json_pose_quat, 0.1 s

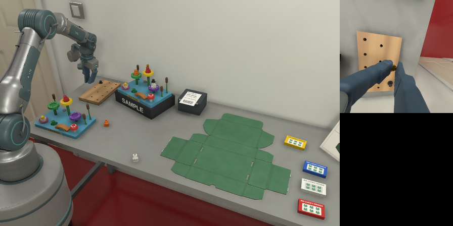R 666 192 92, 3 19 -98, 12 97 19, 11. Base. Camera -438 -874 901, 73 37 -57, 45 -89 -1
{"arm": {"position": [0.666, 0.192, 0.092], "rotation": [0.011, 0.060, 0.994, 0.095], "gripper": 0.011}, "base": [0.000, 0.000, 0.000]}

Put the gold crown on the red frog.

{"arm": {"position": [0.616, 0.181, 0.119], "rotation": [0.015, 0.132, 0.986, 0.097], "gripper": 0.009}}
